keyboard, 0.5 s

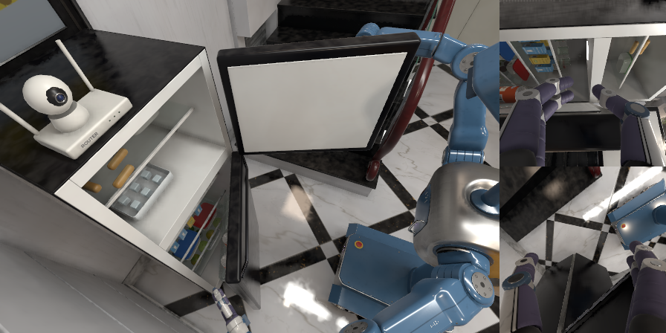R 368 692 870, -1 100 0, 55 0 -83, 126, tips 0 -75 146, 12 74 147, -12 74 147. L -209 883 120, -59 0 81, 7 -100 5, 26, tips 0 22 146, 12 -21 146, -12 -21 147. Camera 1221, -9 80 59, 99 11 0

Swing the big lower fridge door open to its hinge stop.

L> d28 w39 k2 e9
